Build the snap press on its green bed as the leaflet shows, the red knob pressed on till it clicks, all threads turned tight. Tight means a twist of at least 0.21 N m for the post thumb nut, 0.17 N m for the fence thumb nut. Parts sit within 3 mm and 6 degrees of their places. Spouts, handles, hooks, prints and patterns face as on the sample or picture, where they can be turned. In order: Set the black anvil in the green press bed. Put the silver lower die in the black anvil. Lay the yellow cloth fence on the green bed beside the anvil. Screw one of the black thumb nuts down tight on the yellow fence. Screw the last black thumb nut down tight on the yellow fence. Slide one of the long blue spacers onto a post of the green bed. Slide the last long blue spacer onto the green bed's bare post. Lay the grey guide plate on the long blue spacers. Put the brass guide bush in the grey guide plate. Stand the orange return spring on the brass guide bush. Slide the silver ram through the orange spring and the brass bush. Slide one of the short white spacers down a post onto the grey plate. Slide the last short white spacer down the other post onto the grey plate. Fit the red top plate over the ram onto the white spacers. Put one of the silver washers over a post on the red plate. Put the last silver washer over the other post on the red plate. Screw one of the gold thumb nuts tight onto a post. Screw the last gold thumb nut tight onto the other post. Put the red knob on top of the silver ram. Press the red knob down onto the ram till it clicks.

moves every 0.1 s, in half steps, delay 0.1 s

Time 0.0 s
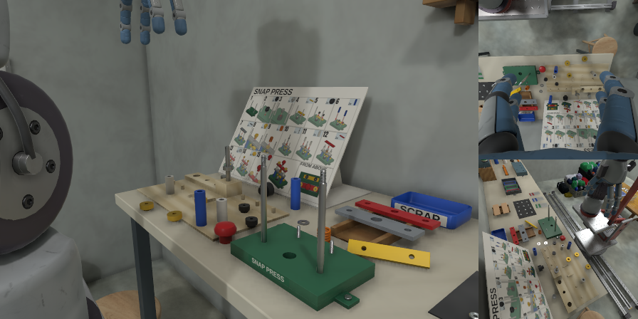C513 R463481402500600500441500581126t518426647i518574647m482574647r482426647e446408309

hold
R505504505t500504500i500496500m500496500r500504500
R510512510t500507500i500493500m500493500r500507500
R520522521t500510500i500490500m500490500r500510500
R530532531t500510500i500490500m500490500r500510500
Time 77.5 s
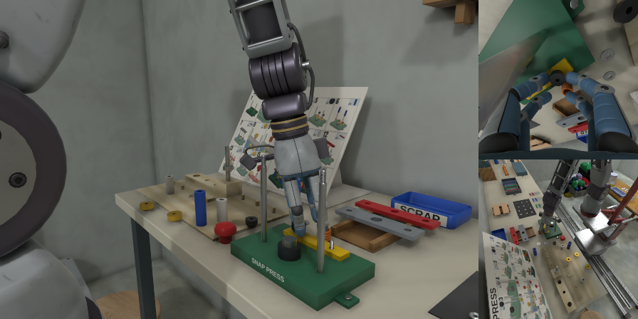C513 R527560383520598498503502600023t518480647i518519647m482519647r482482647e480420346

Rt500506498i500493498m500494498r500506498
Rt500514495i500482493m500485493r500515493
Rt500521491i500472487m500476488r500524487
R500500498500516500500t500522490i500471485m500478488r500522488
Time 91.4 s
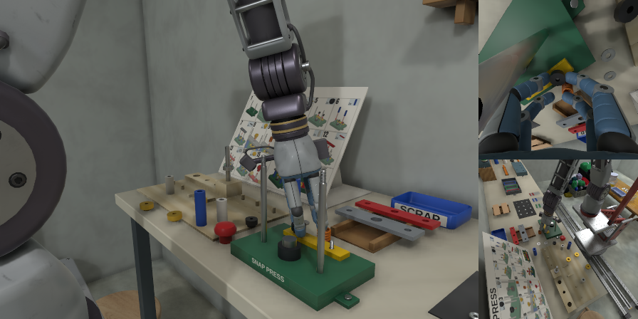C513 R527561383520598498503502600020t518482647i518517647m482511645r482489645e480420346

Rm500482490r500518490
R500500498500516500500t500522490i500469485m500483491r500517491
R499500496498542500500
R498500492496570499500
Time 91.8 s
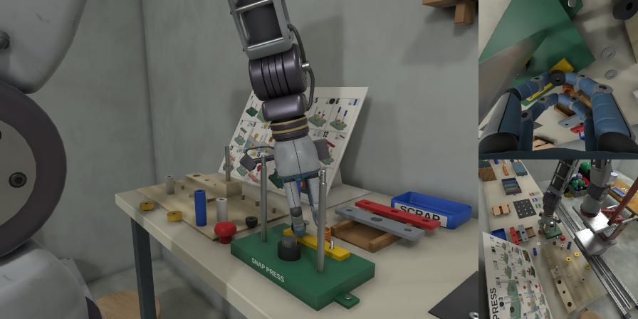C513 R527561383520598496510502599017t518483646i518517646m482505642r482495642e480420346

R496498491494596499500
R494498491494612499500
R492500491494618499500
R489498494493616497500
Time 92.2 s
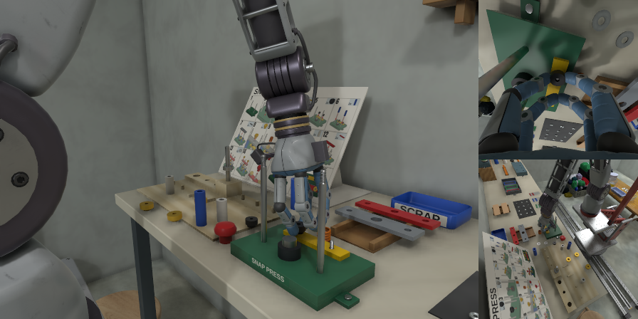C513 R526561381512597481570505572017t518483646i518516646m482505642r482495642e482422350

R489498496492616500500
R487498498494618499500
R488500500494618499500
R486498503494618499500
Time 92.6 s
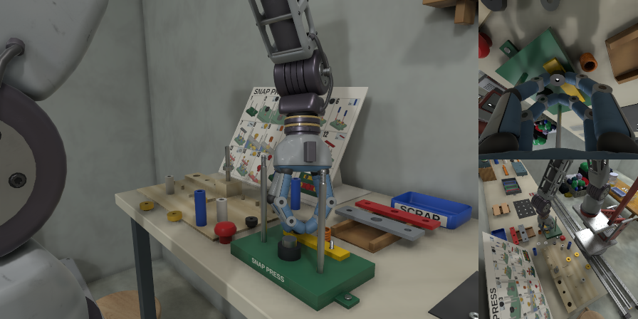C513 R523560379494596473600506498017t518483646i518516647m482505642r482495642e486426353

R489498506494616499500
R489500508494616499500
R492500510494616499500
R494500511494618499500
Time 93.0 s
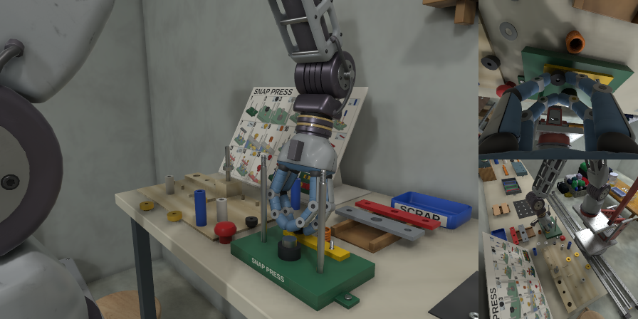C513 R521560380478595479575503434017t518483646i518517647m482505642r482495642e491428351

R494500513494618499500
R499500515494618499500
R501500514494616499500
R503500514494616499500
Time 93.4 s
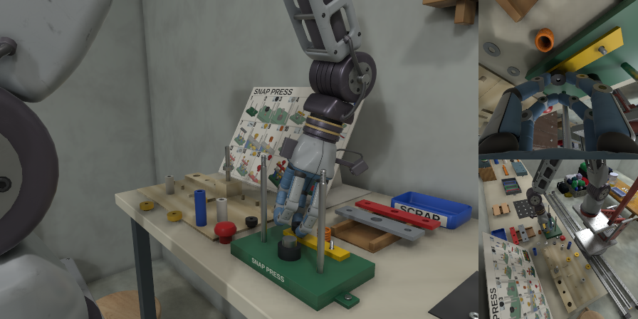C513 R520560384469595501492498400017t518484646i518517647m482505642r482495642e493427347

R506500511493616497500
R508500511493616497500
R508500509494616499500
R507500507494592499500
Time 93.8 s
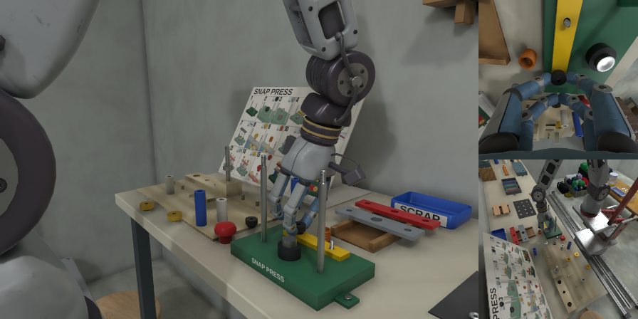C513 R521560386479596519423495437017t518484646i518517647m482505642r482495642e491424342

R505500503496550501500
hold
hold
hold
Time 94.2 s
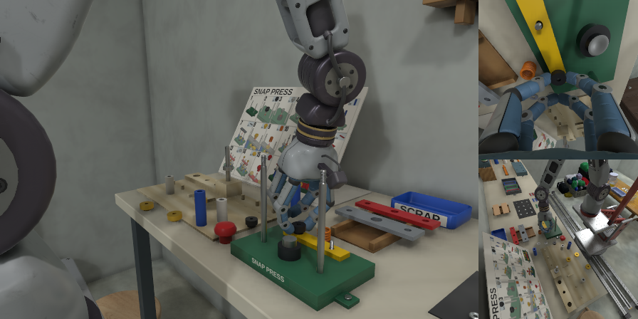C513 R522560387485596523406494465017t518484646i518517647m482505642r482495642e489422340

R498498500500500500500t500510496i500483493m500491496r500509496
Rt500501500i500499500m500499500r500501500
R498496500t500499500i500501500m500501500r500499500
R500496500500494500500
R501494496502470500500t500500499i500500499m500500499r500500499
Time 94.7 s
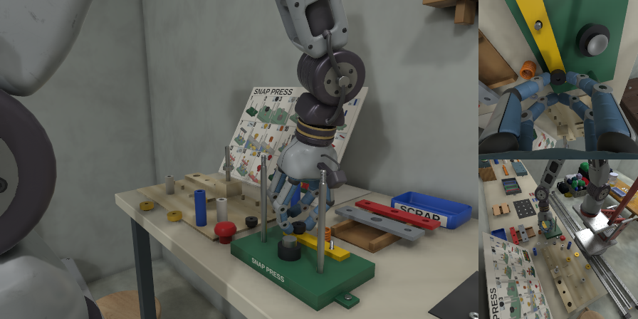C513 R522560387485596523406494465021t518482647i518519648m482507643r482493643e488422340

R504496491504440501500t500500499i500501499m500501499r500499499
R510498488504410501500t500496499i500505499m500505500r500495500
R512502489506392501500t500495500i500505499m500511502r500489502
R509502492506382501500m500512504r500488504
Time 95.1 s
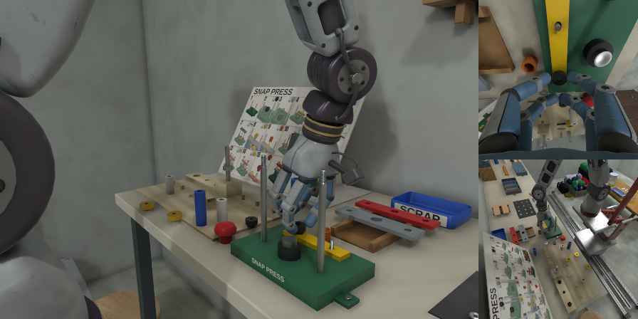C513 R523559386478596518425495434025t518481646i518522647m482508642r482491642e491423341

R503500495507378503500t500499501i500501500m500510504r500490504
R499500496507378503500i500499500m500506502r500494502
R499500496507380503500m500504501
R500500498506380501500r500498500
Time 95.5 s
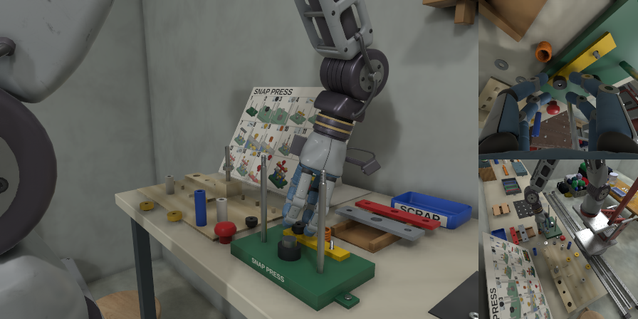C513 R524559384469595499499499400031t518477646i518524647m482521646r482479646e495427347

R502500498508378500500i500499500
R502500498509378502500
R504500497507378503500
R504500499506380501500
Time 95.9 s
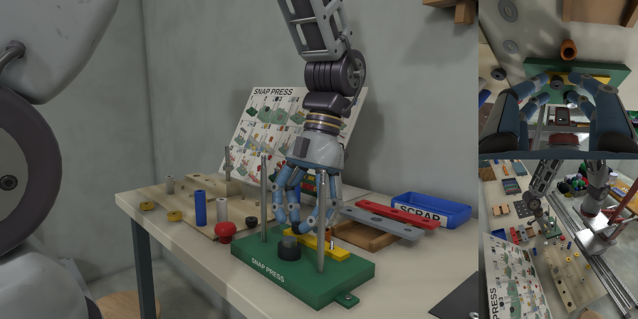C513 R524560383477595480574504433030t518477647i518523647m482523647r482477646e493429352

R502500500506380501500
R502500500506380501500
R502500502509378502500
R502500502507378503500
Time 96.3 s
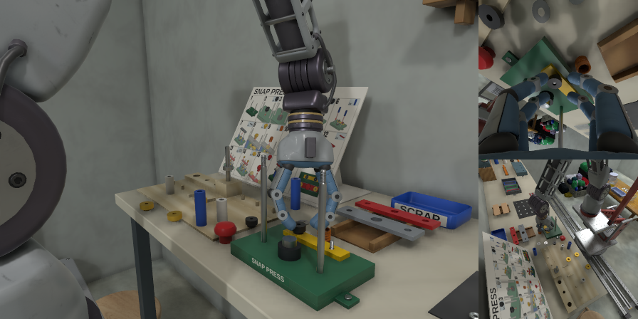C513 R525560382497596473599506510030t518477647i518523647m482523647r482477646e486426354

R502500502507380503500
R504500499506380501500
R507502497508382500500
R506504499506396501500
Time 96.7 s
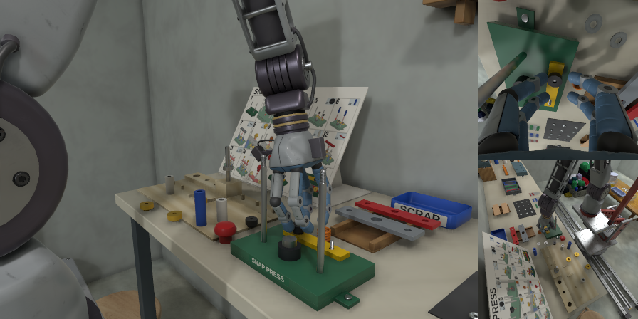C513 R526560383515597483558505581030t518477647i518523647m482523647r482477646e481422350

R506506501504420501500
R502504502502454502500
hold
R500502500500496500500
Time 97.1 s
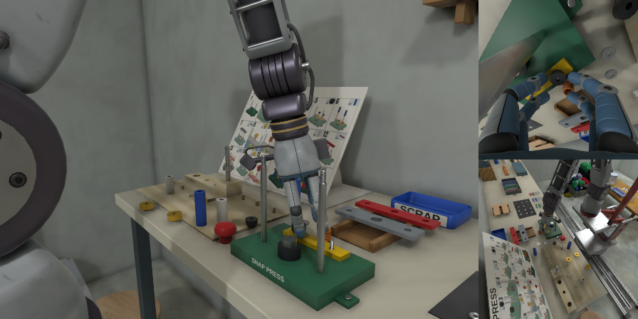C513 R527560383520598497505502600030t518477647i518523647m482523647r482477646e480420346

R500500500
R500500500
Rt500504500i500497500m500497500r500503500
Rt500505500i500493500m500495500r500506500
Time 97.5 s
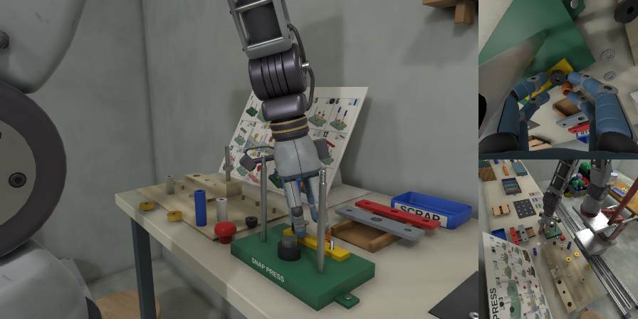C513 R527561383520598498503502600029t518477647i518523647m482523647r482477646e480420346

Rt500505500i500495500m500495500
Rt500505500i500495500m500495500r500504500
Rt500500499i500500499m500495500r500504500
Rt500502499i500498499m500499500r500501500
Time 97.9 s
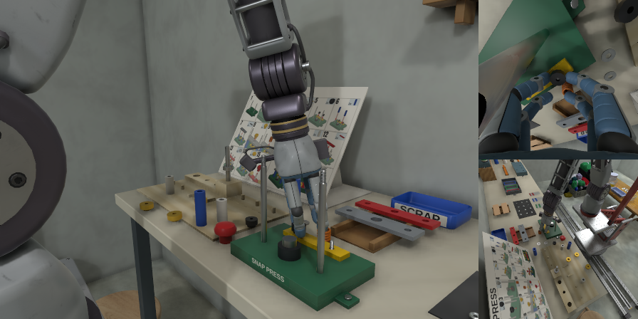C513 R527561383520598498503502600021t518482647i518519647m482517647r482483646e480420346

Rt500510496i500487495m500490496r500510496
Rt500518493i500477490m500480490r500520490
Rt500522490i500470486m500474486r500526487
Rm500482490r500518490
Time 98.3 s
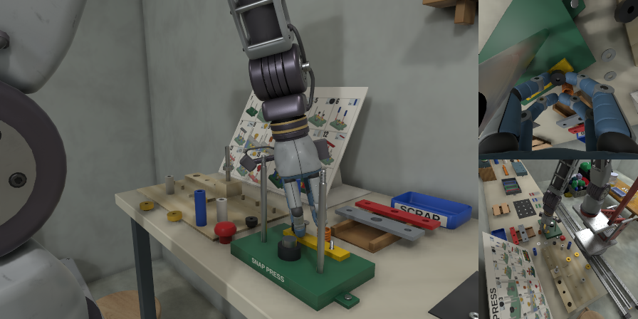C513 R527561383520598498503502600018t518483646i518517646m482506642r482494642e480420346

R500500498500516500500r500516492
R499500496498542500500
R499498494496572499500
R497498493494596499500
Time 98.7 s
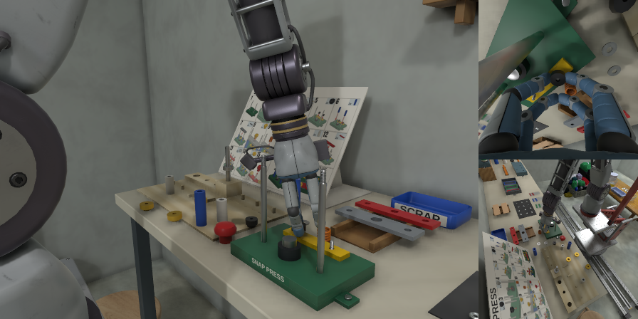C513 R527561383519598493521503598017t518483646i518517646m482505642r482495642e480421346

R494498491493610497500
R492498491494616499500
R491498494494618499500
R489498496494618499500
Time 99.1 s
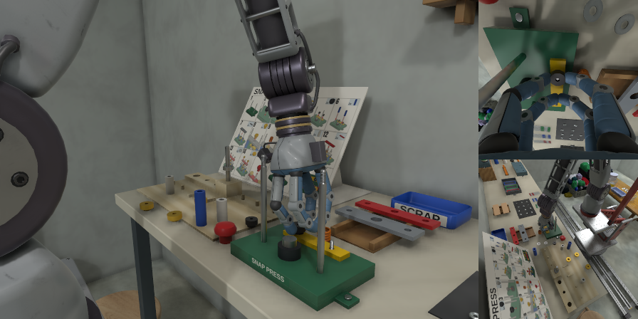C513 R526561380509597478582506556017t518483646i518516646m482505642r482495642e483423351

R487498498493618497500
R488498500494618499500
R487498505494618499500
R489498506494618499500
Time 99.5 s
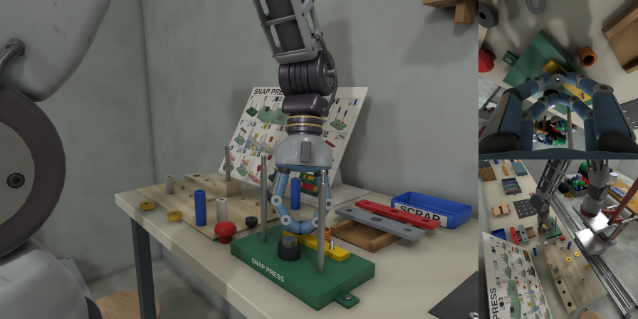C513 R523560379489596474597506478017t518483646i518516646m482505642r482495642e488426353

R489498508494616499500
R492498510494616499500
R494498511494618499500
R496498513494618499500
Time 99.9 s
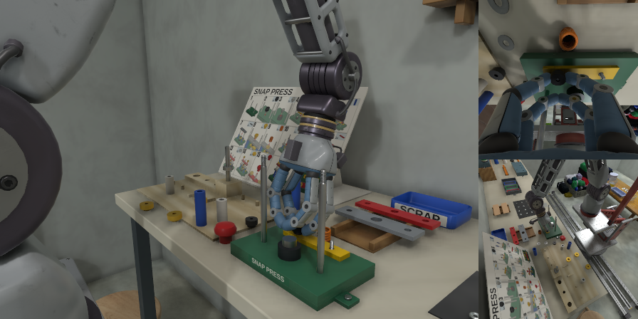C513 R520560381472595485551502414017t518484646i518517646m482505642r482495642e492428351

R499498515494616499500
R501498514493616497500
R503500514493616497500
R506498511493616497500
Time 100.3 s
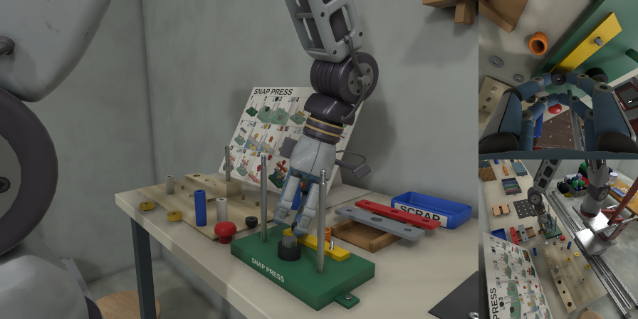C513 R520560385470595506473497404017t518484646i518517646m482505642r482495642e493426346

R508498511494616499500
R510500508494618499500
R507500505494594499500i500470485
R505498503496550501500
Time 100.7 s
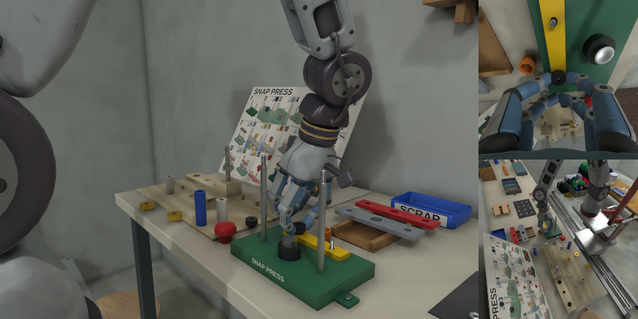C513 R522561387483596522412494454017t518484646i518517646m482505642r482495642e490423341

hold
R498498500500500500500
hold
hold
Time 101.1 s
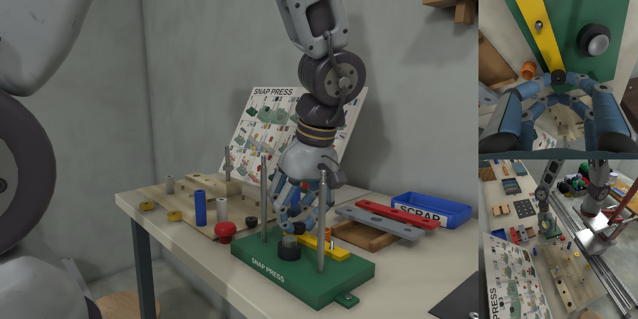C513 R522560387486596523406494466017t518484646i518517646m482505642r482495642e489422340

Rt500515494i500477490m500488494r500512494
Rt500505498i500492497m500496498r500504498
R498496500t500499500i500501500m500501500r500499500
R500496500500492500500
R501494496502470500500i500501500
R504494491502442502500t500500499m500501500r500499500
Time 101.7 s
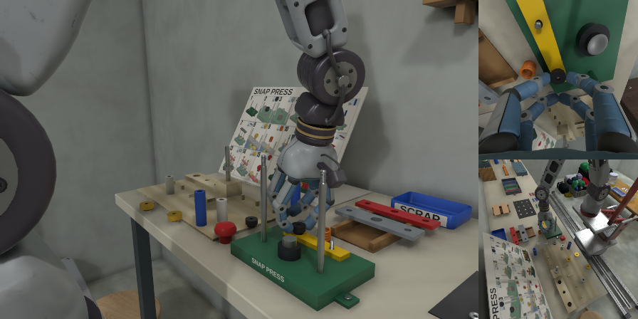C513 R522560387485596523407494464021t518482646i518519647m482507642r482493642e488422340

R508496488504412501500t500497500i500502500m500502500r500498500
R512500489506392501500t500495500i500503499m500509502r500491502
R509502492506382501500i500503499m500511503r500488503
R503502495507380503500m500511503r500489503
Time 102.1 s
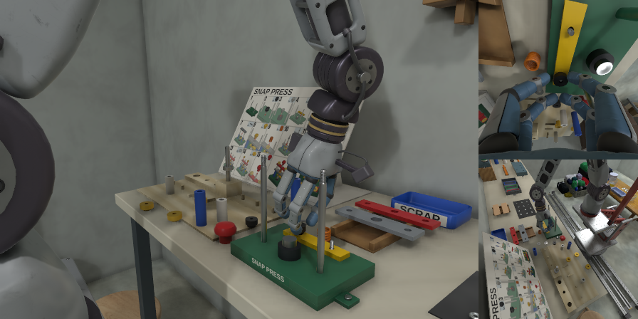C513 R523559385474596515439496421027t518479646i518522647m482510643r482490643e492424342

R499500496507380503500i500501500m500508502r500492502
R501500496506382501500i500499500
R500500498506382501500m500503501r500497501
R502500498506380501500
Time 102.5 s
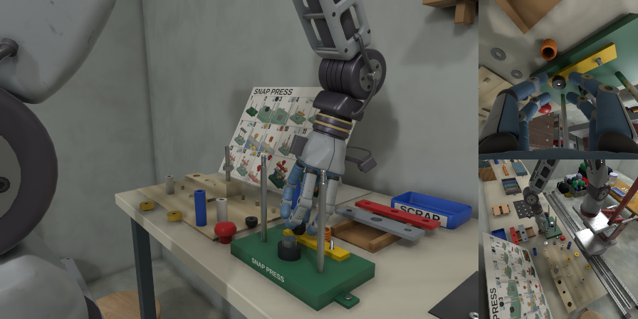C513 R524559383469595494517500402031t518477646i518524646m482521646r482479646e495428348

R502500498507380503500
R502500498507380503500
R502500500507382503500
R502500498508382500500
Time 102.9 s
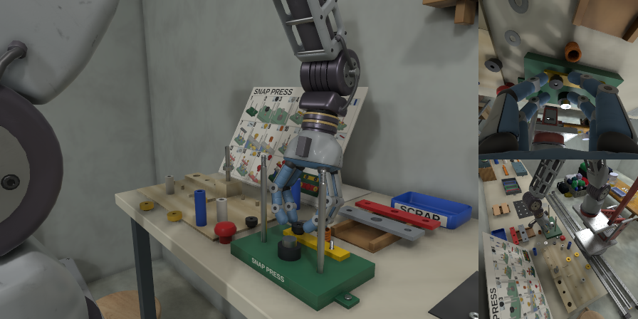C513 R524559383478595478579504438030t518477646i518523646m482523646r482478646e492429353

R503502493508382500500
R500500490506384501500
R502504489504398501500
R502506491504420501500
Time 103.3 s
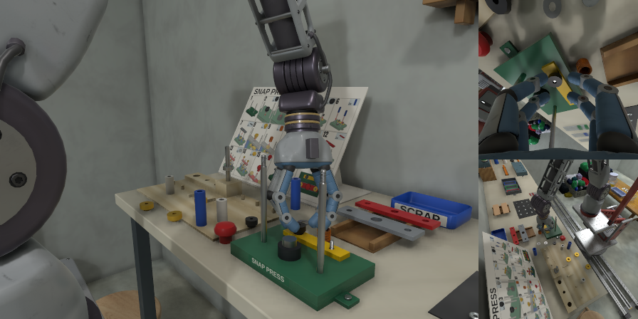C513 R525560382499596473599506516030t518477646i518523646m482523647r482478646e485425353

R503506495502454502500
Rt500499501
hold
hold
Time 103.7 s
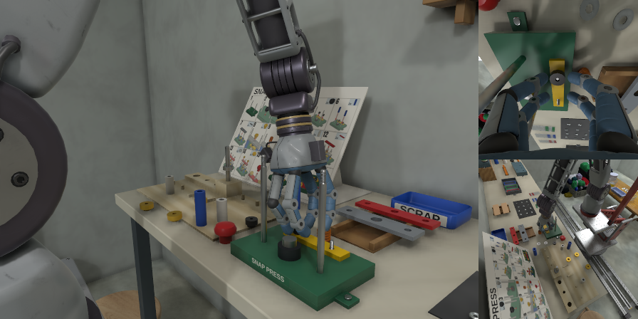C513 R526560380510597478580506560030t518477646i518523646m482523647r482478646e483424351

hold
Rt500504500i500497500m500497500r500503500
Rt500506499i500494500m500495500r500504500
Rt500506499r500504500
Rt500501500i500496500m500495500r500504500
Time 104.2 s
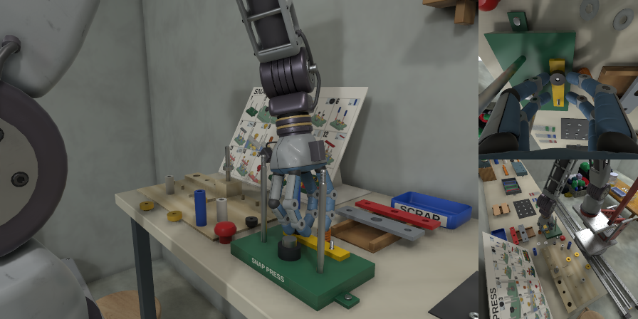C513 R526560380509597478580506559023t518480647i518520646m482520647r482480646e483424351

Ri500501500m500495500r500504500
Rm500495500r500504500
Rt500506498i500492498m500494498r500506498
Rt500515494i500479492m500482492r500518492
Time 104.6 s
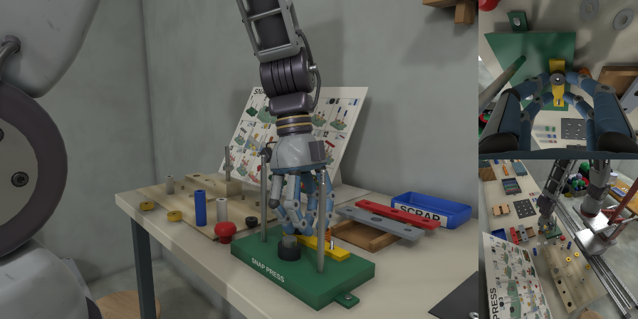C513 R526560380509597478580506559023t518480647i518520647m482514647r482485646e483424351

Rt500516494i500478491m500483491r500518492
Rm500488494r500512494
R500500498500514500500t500516494i500479491m500490495r500510496
R497500496498540500500i500478491m500489495r500511495
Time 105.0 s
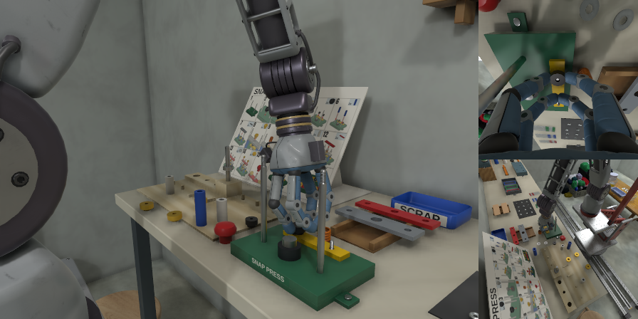C513 R526560380509597478580506559019t518482646i518517646m482505642r482494642e483424351

R495500495496572499500t500519492i500473488m500485492r500515493
R491498496494598499500t500522490i500469485m500481490r500519490
R487498498493614497500t500525488i500466482m500478487r500522487
R488500500493620497500t500527486i500463479m500474484r500525484
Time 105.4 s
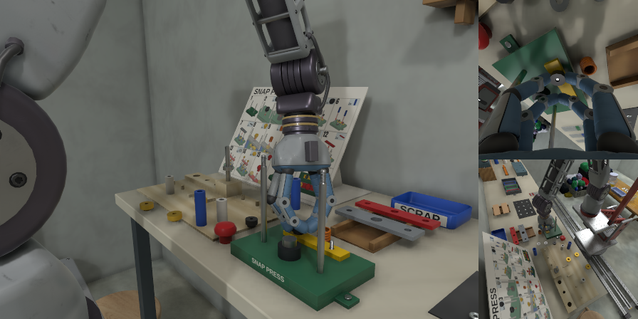C513 R524560380499596474598506521018t518483646i518517646m482505642r482495642e486425352

R488498502494612499500t500529484i500459475m500471480r500528481
R490498502494594501500m500472481
R492498502496576501500i500460476r500527482
R493498503496564499500t500528485
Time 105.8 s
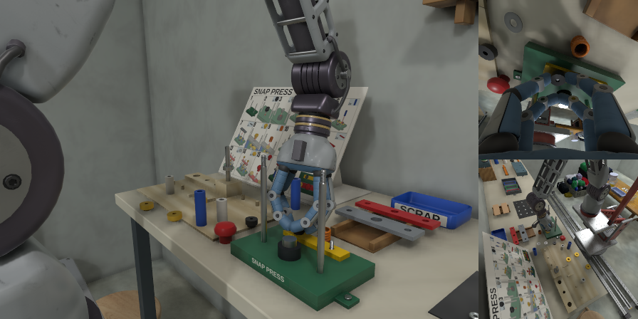C513 R521560380479595478582504442017t518484646i518516646m482504642r482495642e490428352

R495498505496558499500
R497500505496556499500
R497500505498554500500
R497498505498554500500
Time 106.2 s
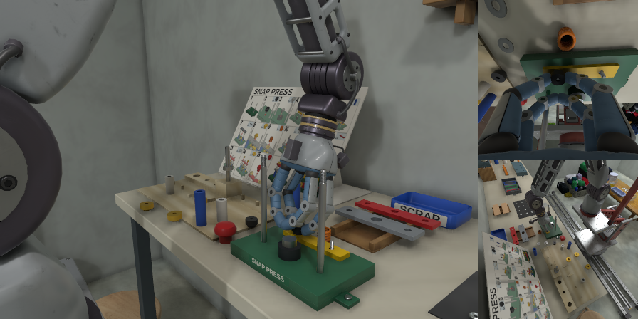C513 R520560381472595485552501415016t517484646i518516646m482504642r482495642e492428350

R497498507498554498500
R497500507498554498500
R499500506498548498500
R501498504498534500500i499461477m500473482
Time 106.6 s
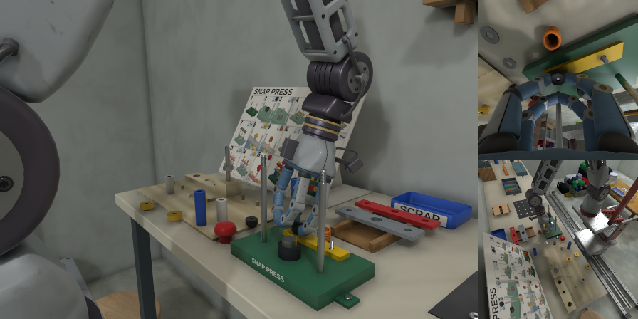C513 R520560383469595494518500402016t517484646i518516646m482504642r482495642e493427348

R500498502498522500500
R500500502500520500500
R498500502500520498500
R498498502500520500500t502527486i499462478m500474483r500526483
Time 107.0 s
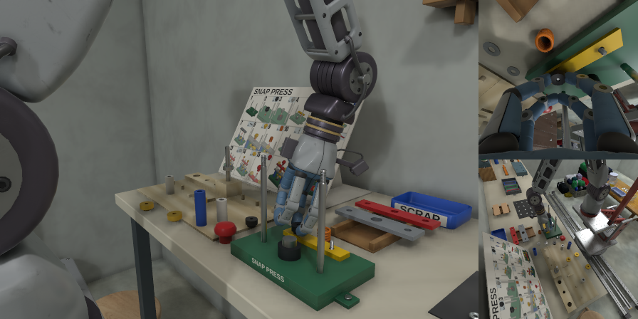C513 R520560383468595499501499400016t517484646i518516646m482504642r482495642e493427347

R501498504498518500500i499462478
R501500504498518500500i499462478
R501500504498520498500i498462478
R500498502500520500500i498462478
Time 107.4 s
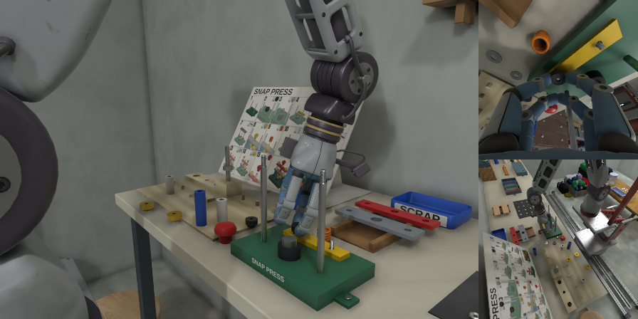C513 R520560384469595501489498401016t517484646i518516646m482504642r482495642e493426346

R500500502500520500500i498462477
R500500502500520500500i498462477
R500500500500498500500i498462478
Ri498462478
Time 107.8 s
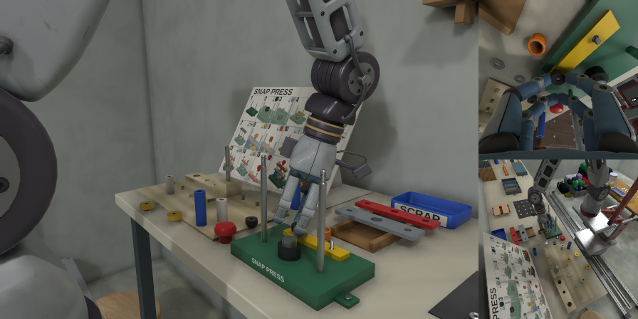C513 R520560384469595505478498403016t517484646i518516646m482504642r482495642e493426345

Ri498462478
Ri498462477
Ri497462477
Rt501523489i498467482m500477486r500522486
R500500500500500500500t501510496i499485494m500490495r500510495
R500498500500496500500t500499500i500500501m500500501r500501500
Ri500501500m500501500r500499500
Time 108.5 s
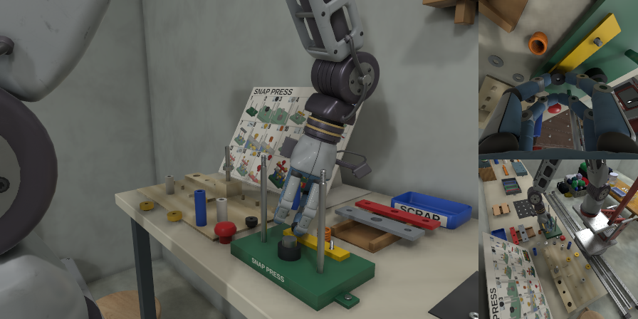C513 R520560384469595503483498401017t517484646i518517646m482505643r482494642e493426346

R500496500500498500500
R502494500t500500499i500500499m500500499r500500499
R504488499t500498499i500501499m500501499r500499499
R511476502t500494500i500504500m500507501r500493501
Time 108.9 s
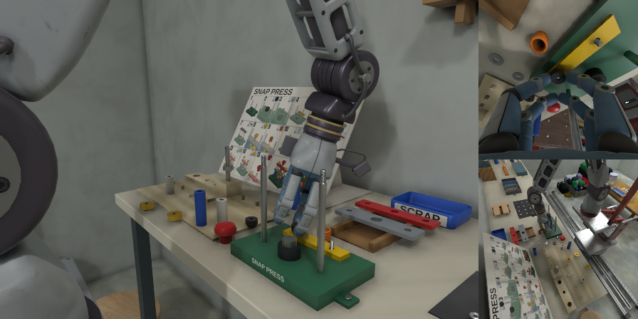C513 R520560384469595503486498401022t517482646i518519646m482507643r482492643e493426345

R517462503t501494500i500505500m500512502r500489502
R515468503t501497501i500503500m500513503r500488503
Rt501500501r500491503
Rm500506502
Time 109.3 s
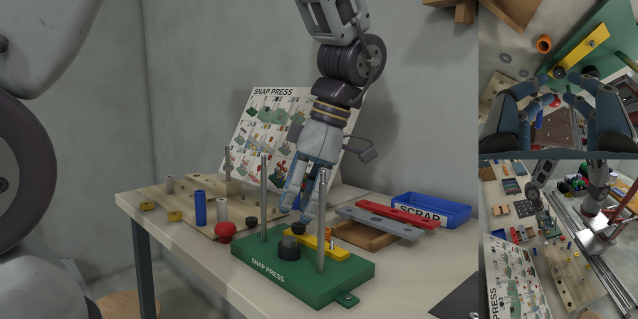C513 R522554384469595503485498401031t518476646i518523646m482517645r482483644e491424343

Rt500501500r500497501
Ri500500501
R500494500t500498499i500503500m500504500r500496500
R500480500t500497500i500502500
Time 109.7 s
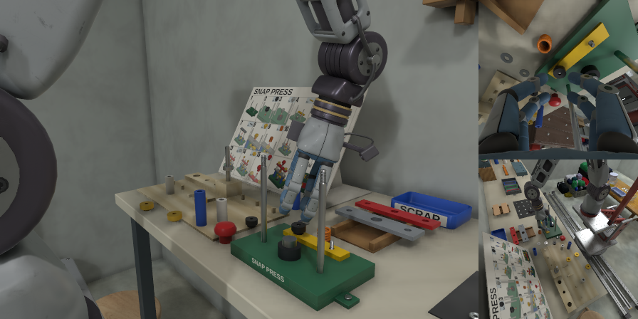C513 R522553384469595503485498401030t518477647i518523646m482522647r482478646e491424343

R498462500500494498500i500502500
R496446503500478498500
R495442505499462496500
R493448507501448496500
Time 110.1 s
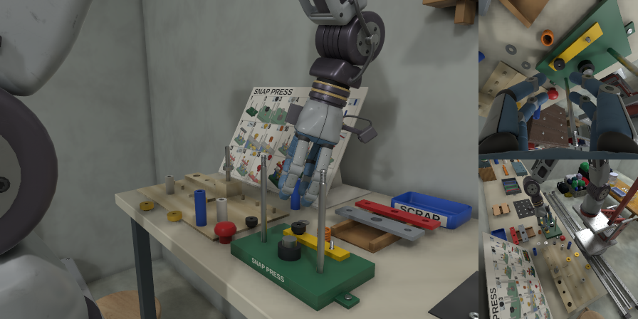C513 R522545385469595500495498400035t518474647i518525646m482526646r482475646e488422341

R490458510501438496500
R487468515501434496500
R483478519501436496500
R478492523503436495500
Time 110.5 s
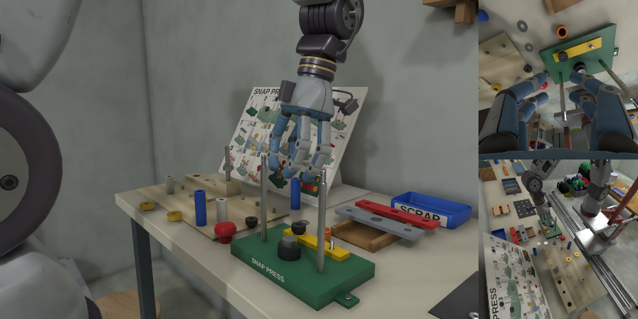C513 R520538386474596490531498405035t518474647i518525646m482526646r482475646e482419341

R476504523503436495500
R478514523506436497500
R479520520506436497500
R479524518506434497500
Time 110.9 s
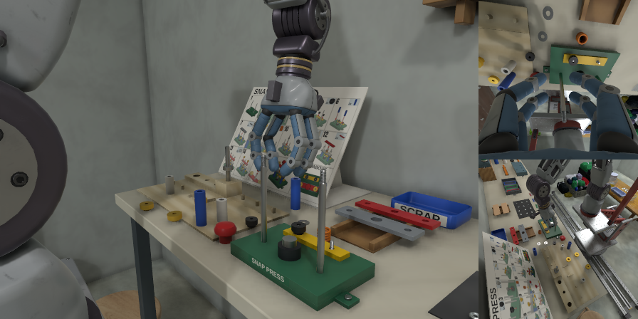C513 R516538391485597482573499432035t518474647i518525646m482526646r482475646e477419345

R479524518506434497500
R483524518506436499500
R483524518506436499500
R483526516506436499500
